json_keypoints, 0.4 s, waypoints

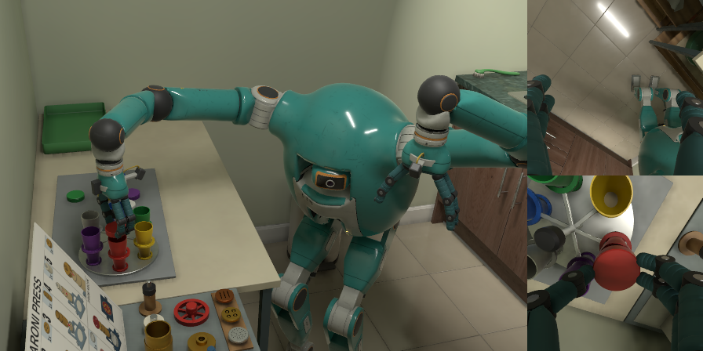R 639 -291 902, -1 0 -100, 26 97 0, 42, tips 0 -30 145, 12 29 146, -12 29 146. L 446 341 1092, 0 0 -100, 0 -100 0, 126, tips 0 75 145, 12 -74 147, -12 -74 147. Base. Camera 1442 591 1692, -75 -45 -49, -54 84 5
{"right": {"points": [640.2, -291.4, 1022.0, 631.1, -321.2, 902.1, 647.1, -261.4, 902.0], "thumb": [0.0, -29.6, 145.2], "index": [11.5, 29.4, 146.3], "middle": [-11.5, 29.5, 146.5]}, "left": {"points": [446.1, 340.3, 1212.0, 446.3, 267.6, 1091.8, 446.3, 413.7, 1092.2], "thumb": [0.0, 75.1, 145.4], "index": [11.5, -74.1, 146.5], "middle": [-11.5, -74.1, 146.5]}, "base": [0.0, 0.0, 0.000]}

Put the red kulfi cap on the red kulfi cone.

{"right": {"points": [638.6, -291.8, 1005.1, 631.4, -314.3, 885.2, 643.5, -269.0, 885.1], "thumb": [0.0, -14.9, 141.2], "index": [11.5, 17.1, 143.4], "middle": [-11.5, 17.1, 143.5]}, "left": {"points": [446.0, 340.3, 1212.1, 446.3, 267.6, 1091.9, 446.3, 413.7, 1092.3]}}
